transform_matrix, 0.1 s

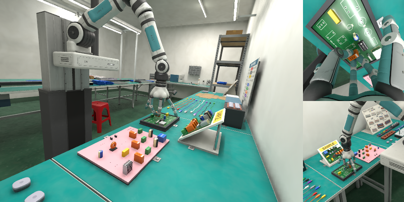R 530 146 47, 0 -1 -100, 0 -100 1, 12, tips 0 -14 147, 97 -32 141, 8 12 147, -8 11 146, -98 -32 141. Base. Camera 850 -522 275, -47 86 -22, 86 50 9
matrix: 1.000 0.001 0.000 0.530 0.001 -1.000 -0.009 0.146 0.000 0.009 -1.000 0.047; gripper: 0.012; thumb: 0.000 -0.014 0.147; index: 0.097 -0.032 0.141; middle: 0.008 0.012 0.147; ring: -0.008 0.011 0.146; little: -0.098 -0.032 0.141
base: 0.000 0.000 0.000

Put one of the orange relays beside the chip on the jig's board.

matrix: 1.000 0.001 0.000 0.528 0.001 -1.000 -0.001 0.158 0.000 0.001 -1.000 0.040; gripper: 0.000; thumb: 0.000 -0.009 0.144; index: 0.098 -0.031 0.140; middle: 0.008 0.008 0.145; ring: -0.008 0.007 0.145; little: -0.097 -0.032 0.141
